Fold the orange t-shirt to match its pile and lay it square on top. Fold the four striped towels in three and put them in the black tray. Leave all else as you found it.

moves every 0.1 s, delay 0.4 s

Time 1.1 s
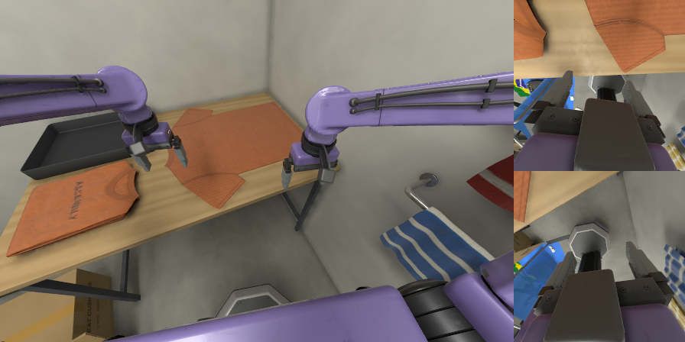C550 R531599320500600500599500516094e591515269 L433597334500600500599500516094e405520258 E491550

hold
E492498
E471492
E440483
E407474
E378466
E359460
E350458
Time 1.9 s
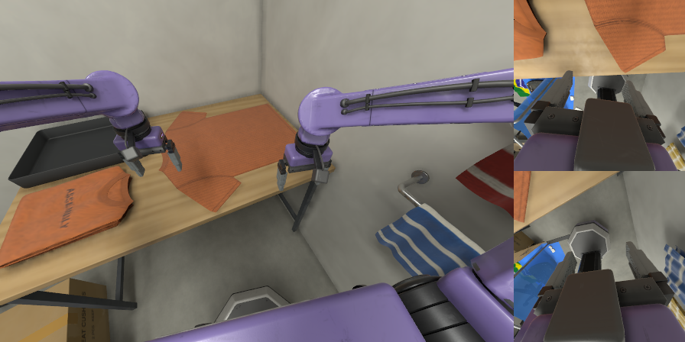C549 R525600322500600500597500522094e588515275 L427597329500600500598500522094e403521252 E487549

E353458
E366462
E390469
E423478
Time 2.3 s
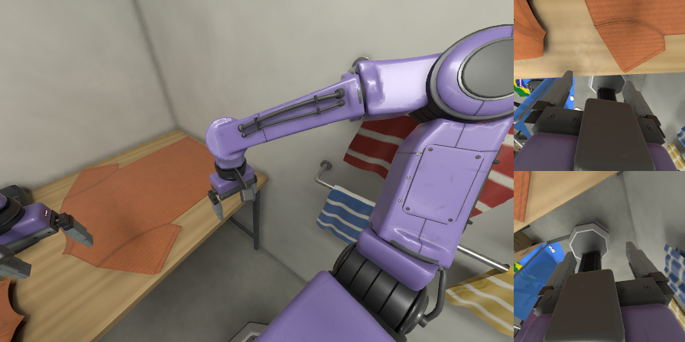C539 R469603319500600500568500573094e548519316 L384601270500600500568500573094e408524192 E453539

hold
hold
hold
hold
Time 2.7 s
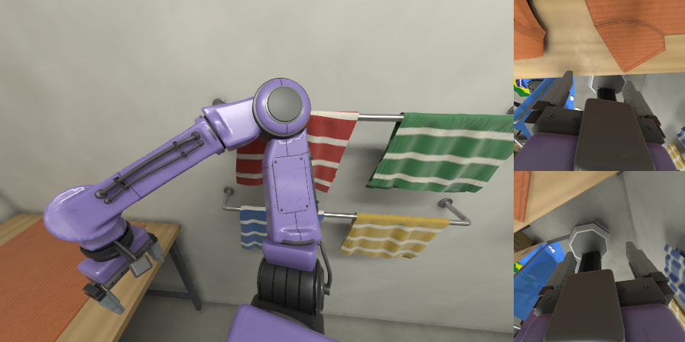C531 R429606292500600500523500597094e500522328 L379604207500600500523500597094e438527152 E424531

hold
hold
hold
E503501
E516503
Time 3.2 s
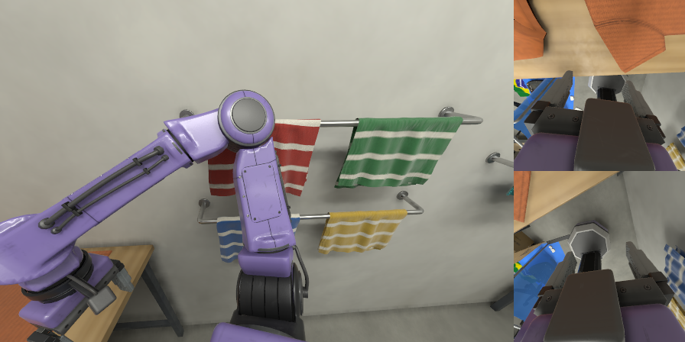C530 R425606287500600500517500599094e493522327 L381604199500600500517500599094e443527148 E420530

E538506
E565509
E592513
E617517
E638520
E656522
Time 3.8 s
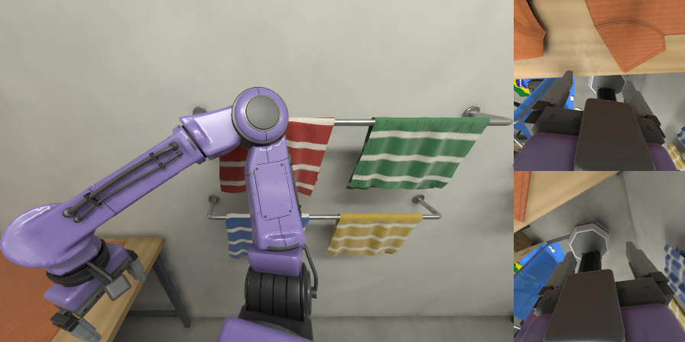C531 R434606297500600500529500596094e506522327 L378604215500600500530500596094e433527156 E428531

E668524
E675525
E676526
E671525
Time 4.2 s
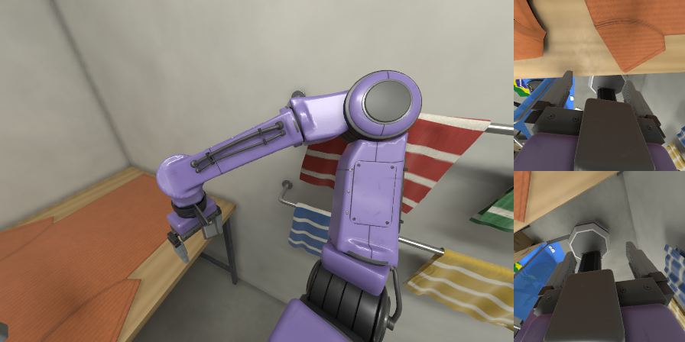C536 R479604322500600500575500566094e557520309 L389602281500600500575500566094e405525202 E459536

E661523
E646521
E626518
E602515
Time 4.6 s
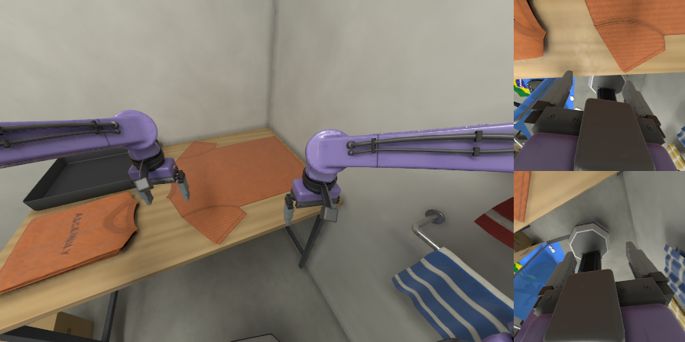C541 R540602315500600500600500506094e594518258 L444600339500600500600500505094e408523267 E497541

E575511
E546507
hold
hold
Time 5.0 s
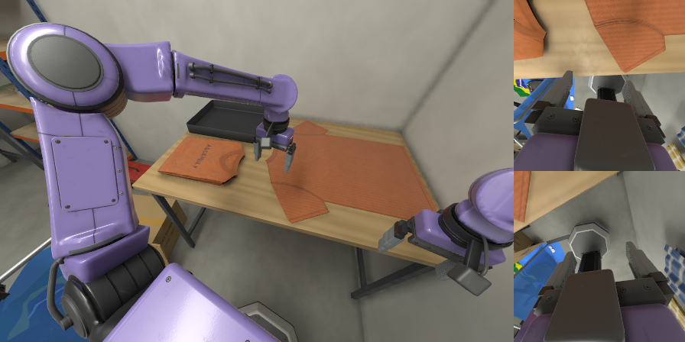C546 R582600276500600500584500446094e593516198 L518598351500600500584500446094e447521314 E533546

hold
hold
hold
hold
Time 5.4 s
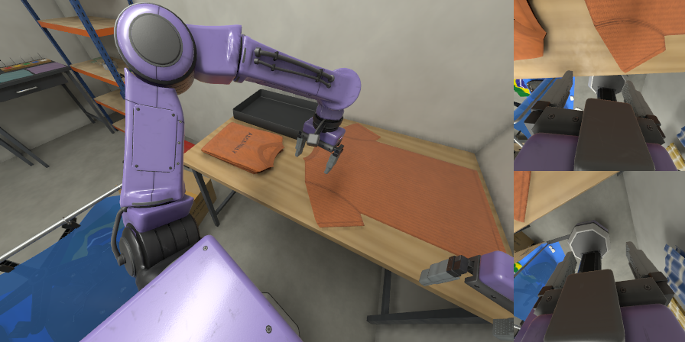C548 R590600258500600500571500430094e584516180 L543598345500600500571500430094e465521323 E545548

hold
E514500
E541500
E575500
E603500
E617500
E614500
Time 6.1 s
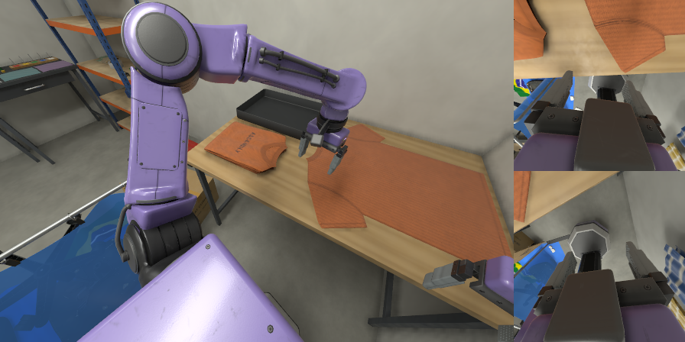C548 R592600253500600500567500426094e581516175 L550598343500600500567500426094e470521325 E548548

E592500
E558500
hold
hold
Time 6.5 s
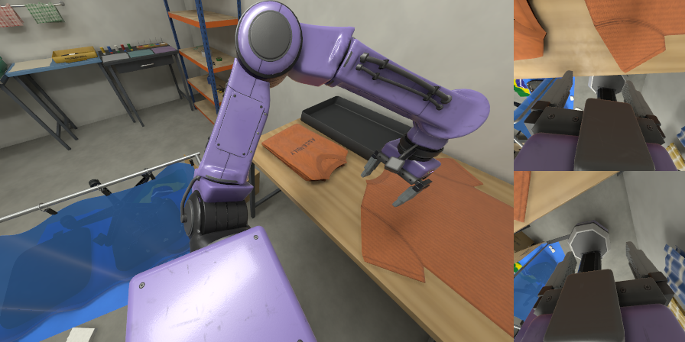C548 R592600210500600500528500404094e548516145 L594598309500600500527500404094e515521328 E574548

hold
hold
hold
hold
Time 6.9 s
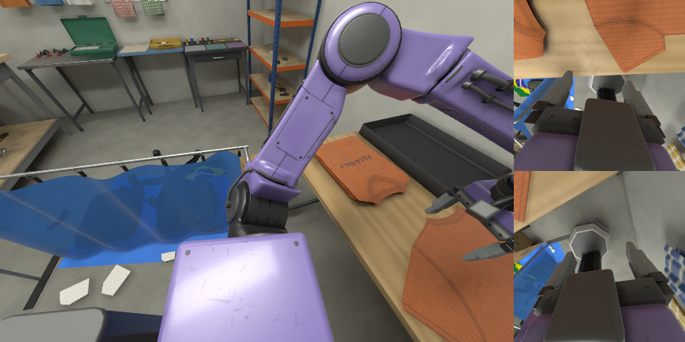C548 R586600192500600500508500400094e530516137 L607598289500600500508500400094e534521323 E586548

E498500
E486501
E463502
E433505
E403507
E376510
E355511
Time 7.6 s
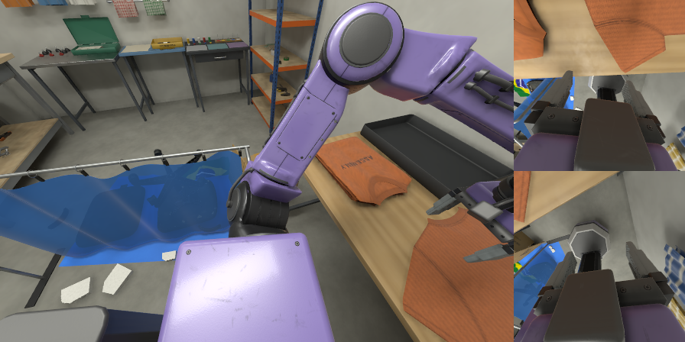C548 R586600193500600500509500400094e531516137 L607598290500600500509500400094e533521323 E585548

E342512
E338512
E342512
E354511
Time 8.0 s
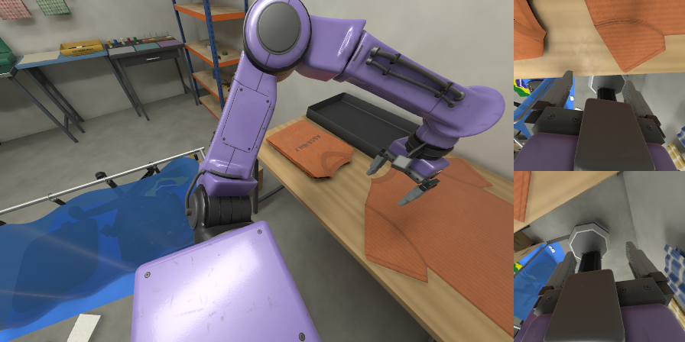C550 R594599226500600500543500410094e562515154 L579597324500600500543500410094e499520330 E565550

E374510
E401508
E433505
hold
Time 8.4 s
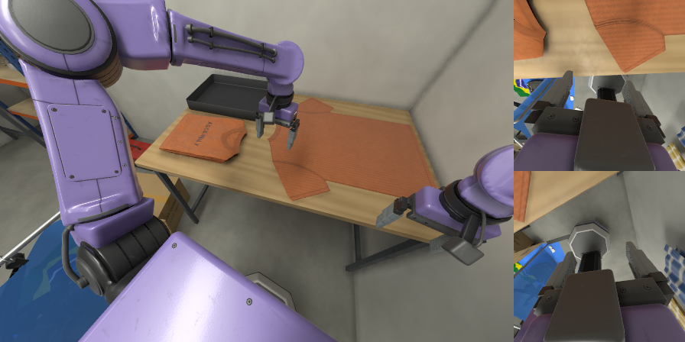C552 R576598288500600500591500458094e596514211 L503596354500600500591500458094e436519307 E525553

hold
hold
hold
hold
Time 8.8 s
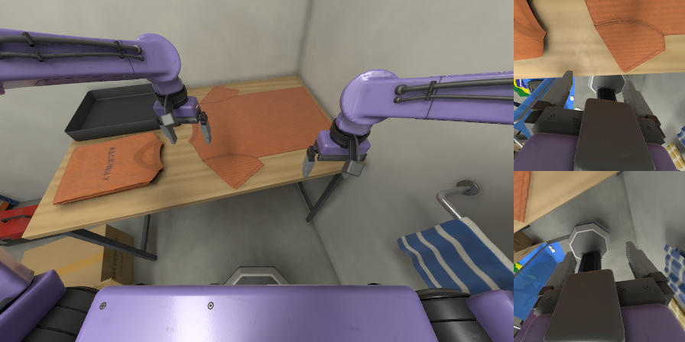C555 R542598317500600500600500504094e595514259 L446596342500600500600500504094e409519270 E498555

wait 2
B500500502
B500500508
B500500517
B500500528
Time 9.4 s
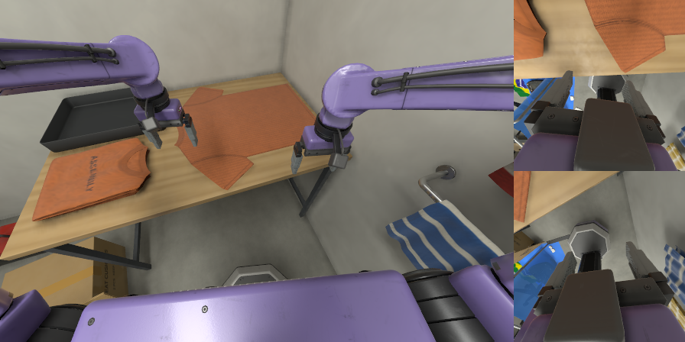C555 R537598319500600500600500509094e593514264 L440596339500600500600500509094e407519265 E495555

B500500537
R498500500 L498500499 B500500546
B500500553
B500500560
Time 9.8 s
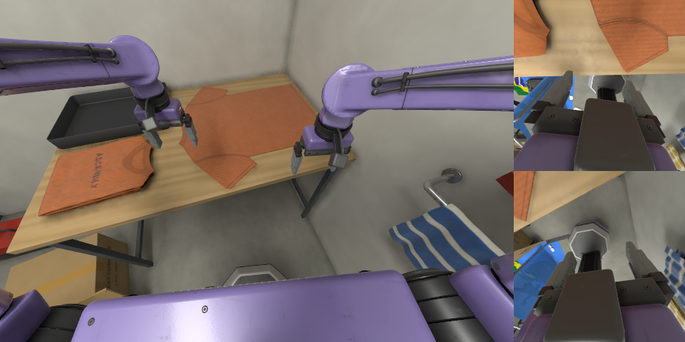C555 R537598319500600500600500509094e593514263 L440595339500600500600500509094e407519266 E495555

B500500567
B500500572
L499500500 B500500576
B500500579
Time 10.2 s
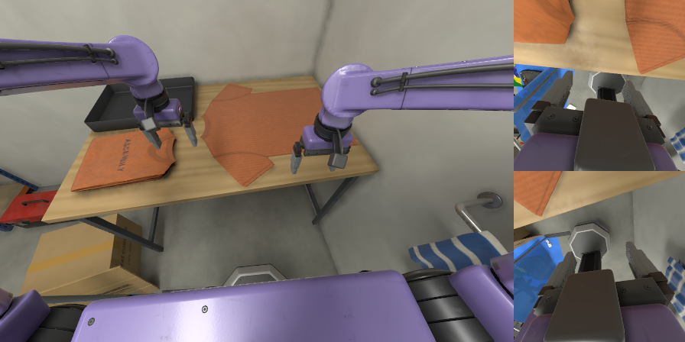C555 R537598319500600500600500509094e594514262 L440596339500600500600500509094e408519267 E495555

B500500581
B500500581
B500500581
B500500580
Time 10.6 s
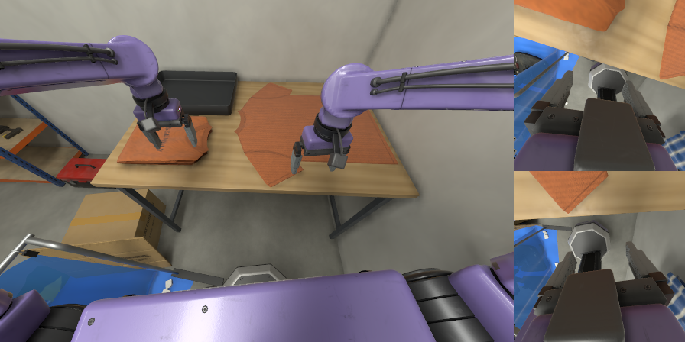C555 R537598319500600500600500509094e593514264 L440596339500600500600500509094e406519265 E495555

B500500577
B500500572
B500500567
B500500561
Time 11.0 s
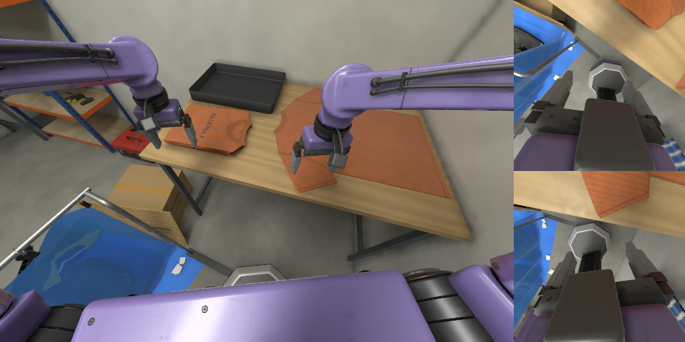C555 R537598319500600500600500509094e594513261 L440596339500600500600500509094e408519268 E495555

B500500554
B500500546
B500500537
L501500500 B500500528
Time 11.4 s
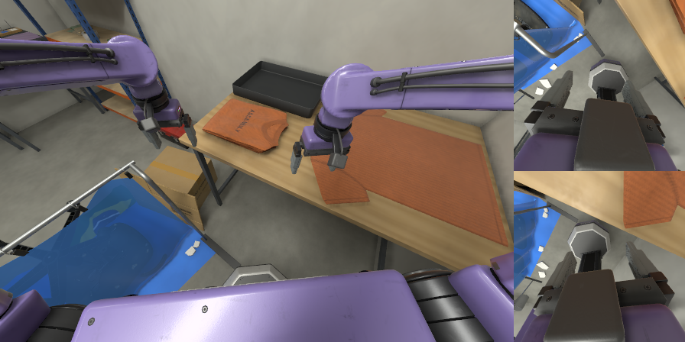C555 R537598319500600500600500509094e594513262 L440596339500600500600500509094e408519267 E495555

R501500500 L502500500 B500500519
B500500509
R502500500 B506500502
L501499500 B518500499
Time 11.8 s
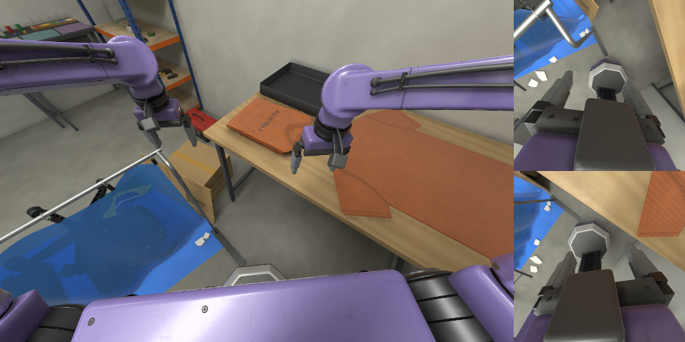C555 R537598319500600500600500509094e594513263 L440596339500600500600500509094e407519266 E495555

B533500499
R499502505 B546500499
B554500499
B555500499
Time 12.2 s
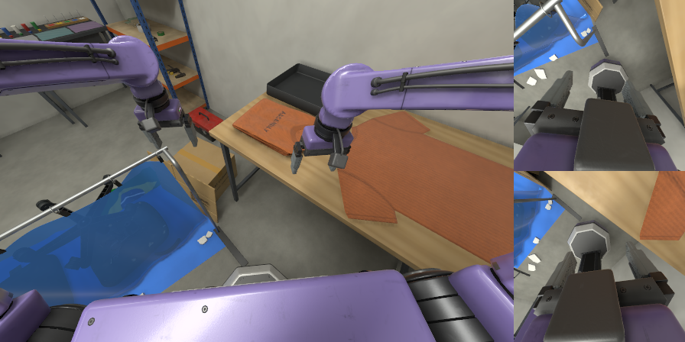C555 R537597320500600500600500509094e593514264 L440595340500600500600500509094e407519266 E495555

B550500499
B491500498
hold
hold
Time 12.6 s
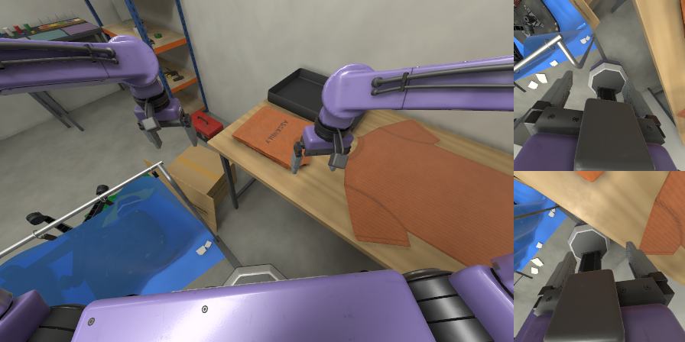C555 R537598319500600500600500509094e594514260 L440596339500600500600500509094e407518262 E495555

hold
hold
hold
hold
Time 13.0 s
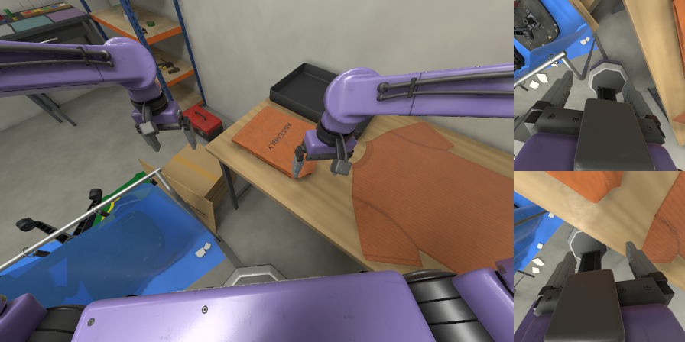C557 R538602309501600494600500509094e596513245 L441599330500600497600500509094e408517246 E495555

hold
hold
hold
R501496487 L501494487
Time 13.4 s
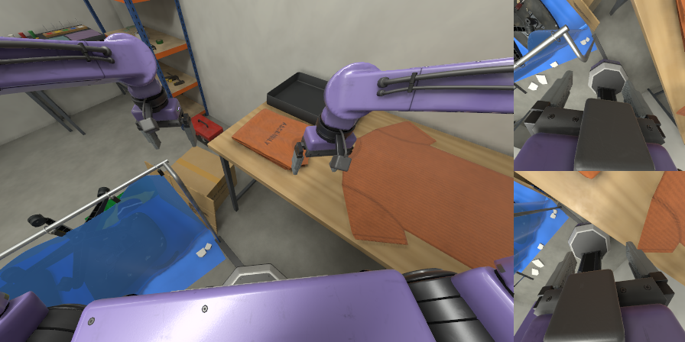C554 R537596320500600503600500510094e594514267 L440593340500600502600500509094e406518269 E495555

hold
L499505506499500500500
R500504508
hold
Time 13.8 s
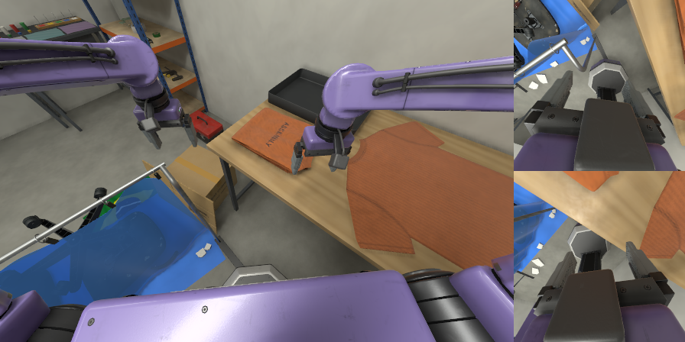C555 R537597319500600501600500509094e593514265 L440595339500600501600500509094e406519267 E495555

hold
R500498496 B498500500
B496500500
B495500500
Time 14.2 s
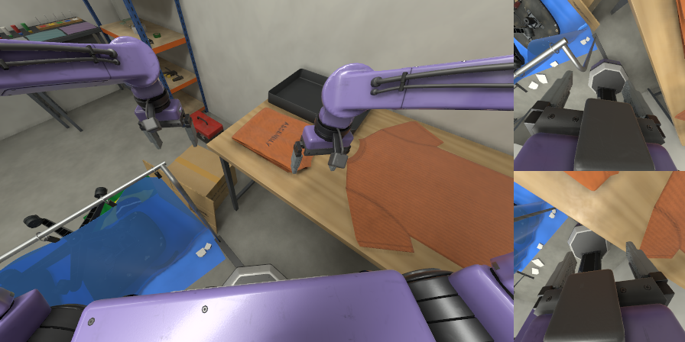C555 R537598319500600500600500509094e593513263 L440596339500600499600500509094e407519265 E495555

B495500500
R500499499 B501500500
R500495499e500495500 L500494499e500495500
R500488502e500487500 L500488502e500487500
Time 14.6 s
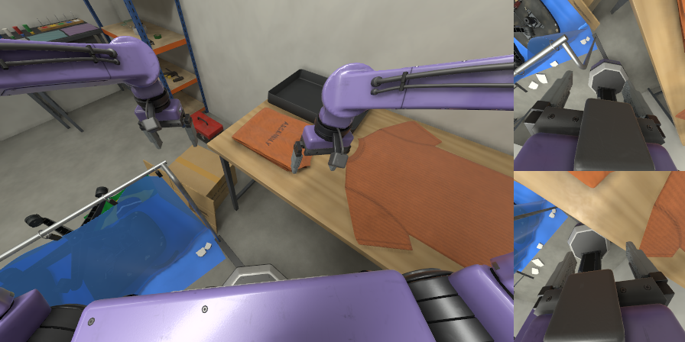C555 R537598319500600500600500509094e593514264 L440596339500600500600500509094e407519265 E495555

R500479502e500479499 L500479502e500479500
R500471498e500475498 L500471498e501475499
R500469497e500475498 L500469497e501474499
R500472500e500475499 L500473500e501475499
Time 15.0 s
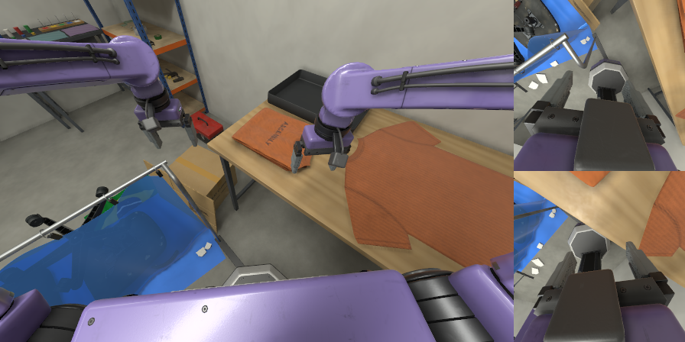C555 R537598319500600500600500509094e593514264 L440596339500600500600500509094e407519266 E495555

R500476502e500476500 L500477502e500476500
R500482502e500477502 L500482501e499478502
R500490500e500483503 L500489500e499484502
hold
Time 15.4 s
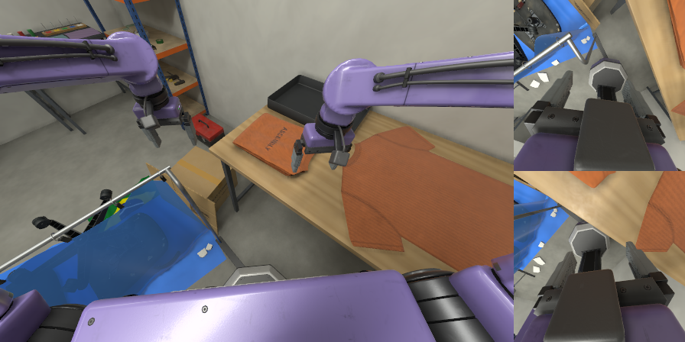C555 R537596320500600500600500509094e593513264 L440594340500600500600500509094e407518266 E495555

hold
hold
hold
hold
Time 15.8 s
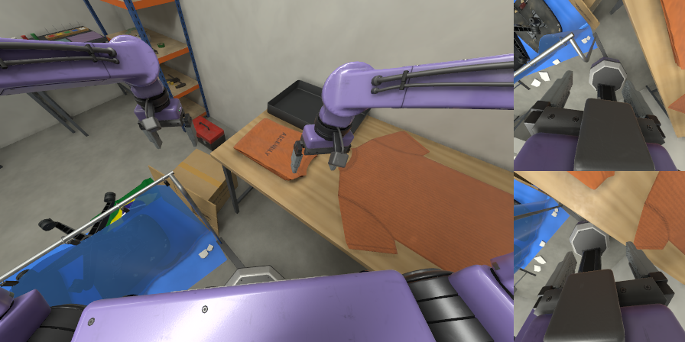C555 R537598320500600500600500509094e593514264 L440596340500600500600500509094e407519266 E495555

hold
B491500500
B477500500
B463500499
B457500499
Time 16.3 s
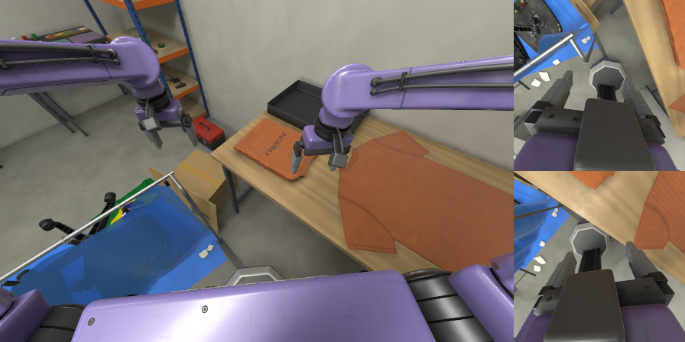C555 R537598319500600500600500509094e593514264 L440596340500600500600500509094e407519266 E495555

B460500499
B473500499
B489500498
B499500492
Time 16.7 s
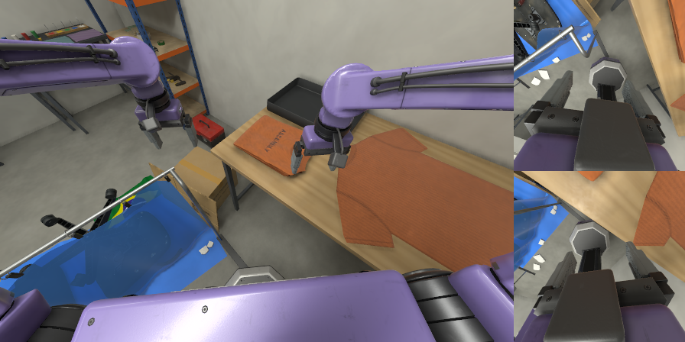C555 R537598319500600500600500509094e593513260 L440596339500600499600500509094e407519262 E495555

B502500482
B501500471
R502498495 L503497496 B500500460
R503498496 B500500450
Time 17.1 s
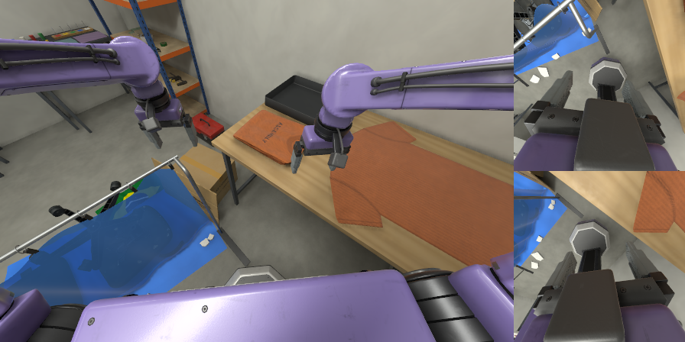C555 R537598320500600501600500509094e593514265 L440596340500600500600500509094e407519268 E495555

B500500441
B500500434
L500501502 B500500429
B500500425
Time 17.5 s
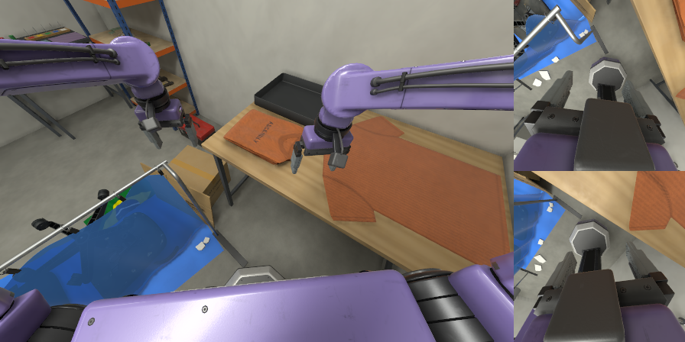C555 R537598319500600500600500509094e593514264 L440596340500600500600500509094e407519266 E495555

B500500422
R501500498 B500500421
B500500421
R500500500 B500500424
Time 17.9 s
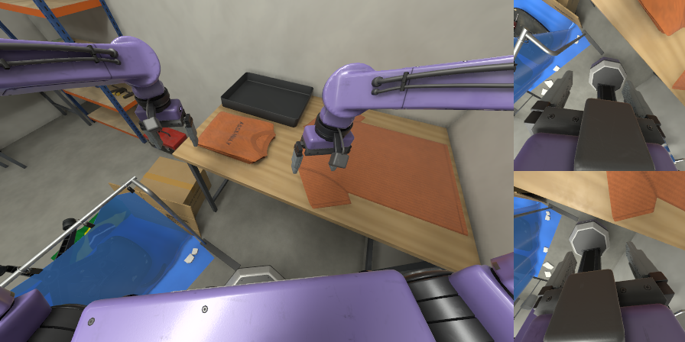C555 R538598319500600500600500509094e593514263 L440596340500600499600500509094e407519265 E495555

B500500428
B500500434
B500500441
B500500450
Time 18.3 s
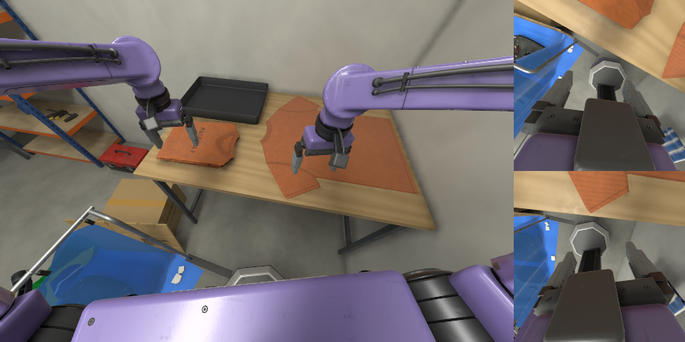C555 R537598319500600500600500509094e593514264 L440596340500600500600500509094e407519266 E495555

R498500500 B500500459
B500500469
L499500499 B500500480
L498500499
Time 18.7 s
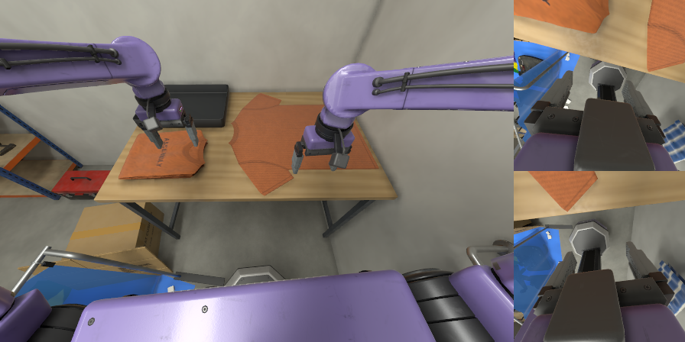C555 R537598319500600500600500509094e593514264 L440596340500600500600500509094e407519266 E495555

R499499500
hold
hold
hold
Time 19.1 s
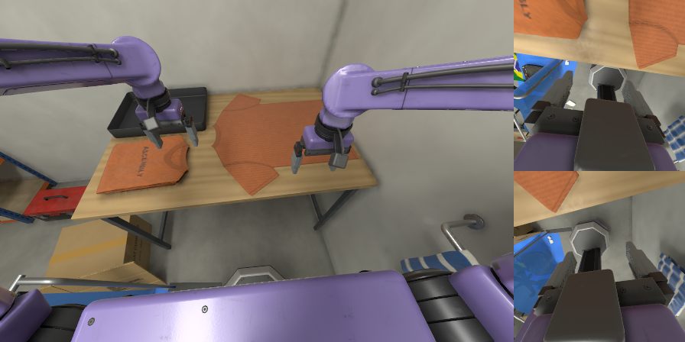C555 R537598319500600500600500509094e593514264 L440596340500600500600500509094e407519266 E495555

hold
hold
hold
hold
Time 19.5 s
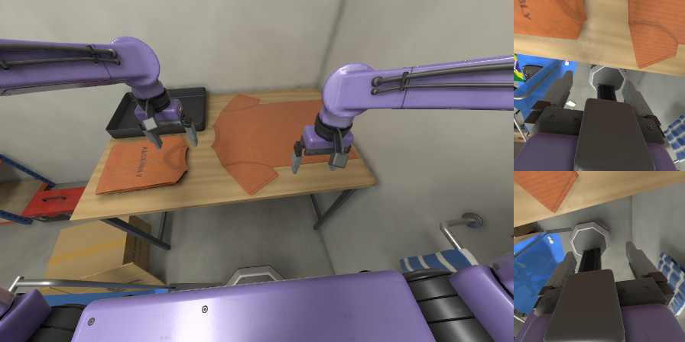C555 R537598319500600500600500509094e593513264 L440596340500600500600500509094e407519266 E495555

hold
hold
R501503503 L505503497
R502506506500500500494e505506509 L510507493500500500494
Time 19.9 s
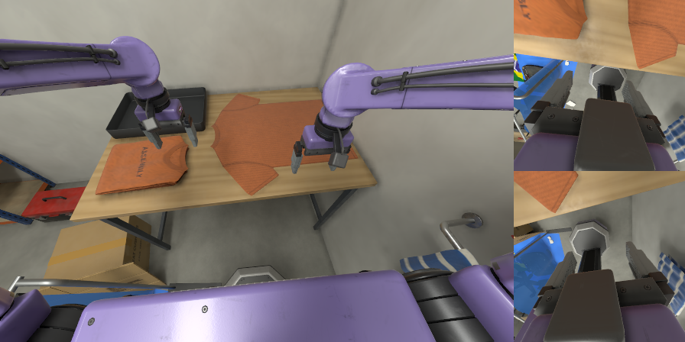C555 R537598319500600500600500509094e593513264 L440596340500600500600500509094e407519266 E495555

R504511510e509511516 L517512488
R505515514500500500493e512515520 L524516485500500500494
R507519518e507514521 L530520481
R507522520500500500494e502512520 L533522478500500500494
R507523521 L535523476
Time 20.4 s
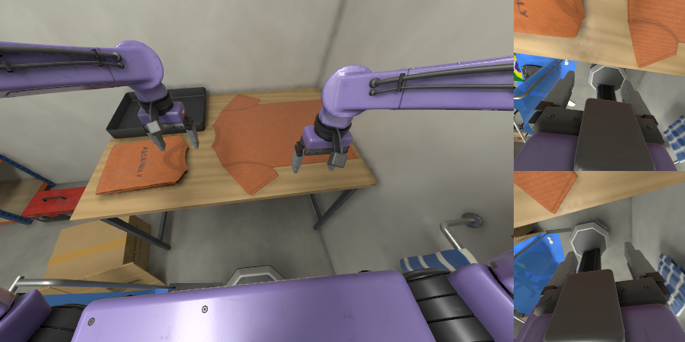C555 R538599321500600500600500509088e593514265 L442598338500600500600500509088e408518266 E495555

R507523521501500500494 L535524476500500500494
R507522521 L536524476
R508523521501500500495 L536524476500500499494
R508523521 L536524476e521498509
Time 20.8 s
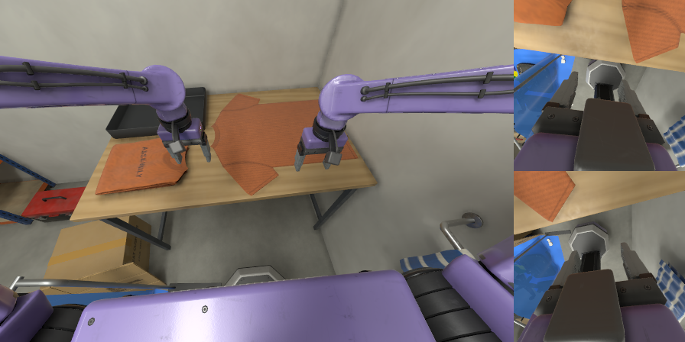C555 R540606327500600499600500509076e596519273 L453605331500600500600500509076e411517266 E495555

R507522521500500500495 L535524476500500499496e523500509
R506520519 L532522478e524500509
R506518517 L528520481e523501507
R505514513 L523515485e519501506
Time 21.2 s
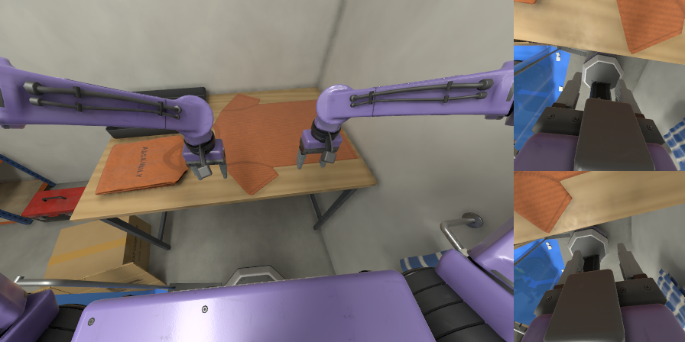C555 R543616336500600500600500509065e594524282 L469615321500600500600500509064e421515269 E495555

R503510509 L516510489e514501504
R501505505 L509505494e507501502
R500502502501500500497 L503502497500500500497
R500500500501500500497 L500501499500500500497
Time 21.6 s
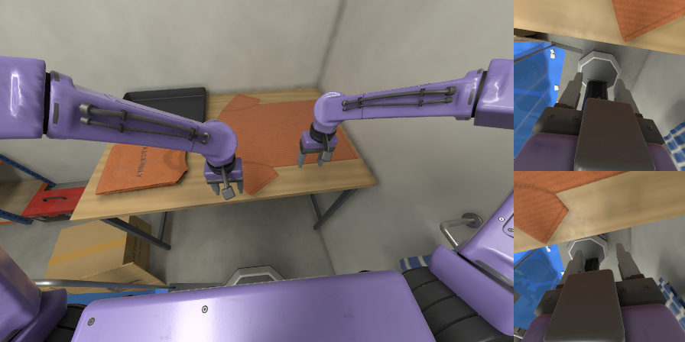C555 R545623342500600499600500509060e593527286 L479623314500600500600500509060e428515271 E495555

hold
hold
hold
hold
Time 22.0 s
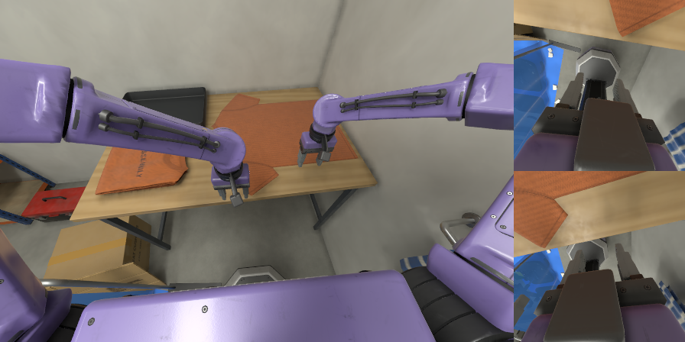C555 R546625344500600500600500509057e593528288 L482625312500600500600500509057e432515272 E495555

Re495496500
Re482486498
Re470478495
Re463476494
R499499500e462479494
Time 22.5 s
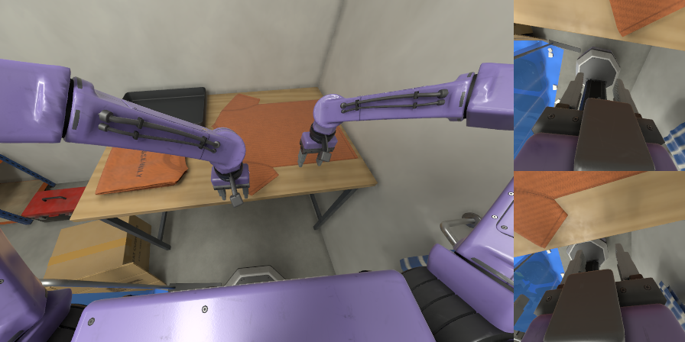C555 R546625344500600500600500509057e593528288 L482625312500600500600500509057e432515272 E495555

Re461482494
Re465486494
hold
hold
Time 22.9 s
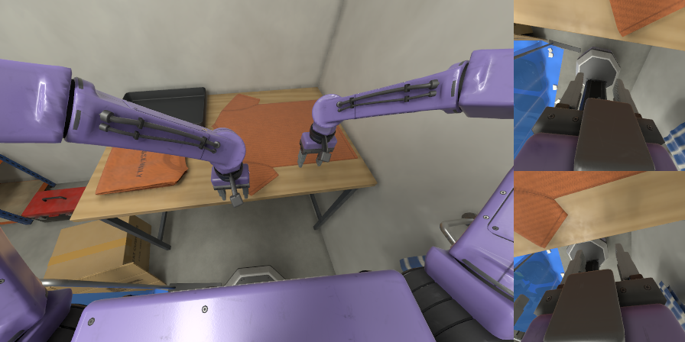C555 R546625344500600500600500509057e584522287 L482625312500600500600500509057e432515272 E495555

hold
R501500500
hold
hold
